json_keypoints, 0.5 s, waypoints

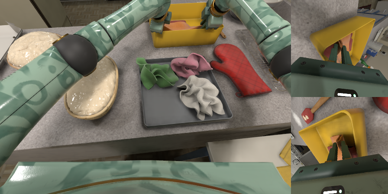R 750 -280 71, 55 1 -84, -84 0 -55, 14. L 720 -73 87, 63 -21 -74, 71 -23 67, 13. Base. Head 0 60. Camera 148 0 418, 50 0 -87, 0 -100 0
{"right": {"points": [684.0, -280.4, 171.8, 763.9, -279.8, 80.7, 735.8, -279.8, 62.2]}, "left": {"points": [643.6, -48.5, 176.1, 731.7, -77.1, 97.9, 708.0, -69.3, 75.6]}, "base": [0.0, 0.0, 0.000], "head": [0.002, 1.049]}

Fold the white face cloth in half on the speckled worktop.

{"right": {"points": [669.6, -283.1, 201.1, 753.7, -282.5, 112.7, 717.1, -282.6, 88.8]}, "left": {"points": [631.4, -49.9, 205.7, 723.2, -79.7, 131.0, 692.0, -69.5, 101.7]}, "base": [0.0, -0.2, 0.000]}
